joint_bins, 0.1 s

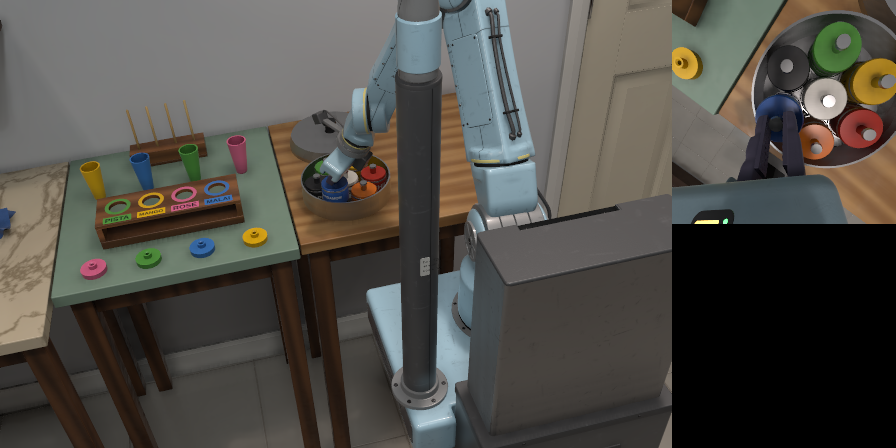R joints 4 26 32 134 41 -3 114, 448 205 952, 31 35 -88, 75 -66 0, 14. Torso joints 535. Base. Camera -740 396 1798, 77 -12 -63, -21 -97 -8

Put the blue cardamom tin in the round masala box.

130 134 131 129 128 121 130 0 128 128 128 128
